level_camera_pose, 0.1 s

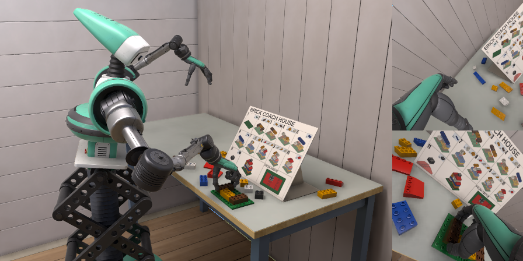R 105 633 1320, 1 100 -1, 89 -1 46, 58, tips 16 10 124, 23 83 125, 6 83 125, -10 43 56, -22 42 51. L 7 314 1802, 0 100 0, -97 0 -23, 96, tips 15 12 123, 21 -106 124, 4 -106 125, -13 -107 122, -28 -104 102. Base. Camera 1426, 0 30 96, 100 1 0
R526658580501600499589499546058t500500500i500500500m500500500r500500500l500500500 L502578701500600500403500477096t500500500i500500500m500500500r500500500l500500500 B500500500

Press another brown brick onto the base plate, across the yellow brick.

R526659580501600500589499546043t502531494i499483498m500485497l500500501
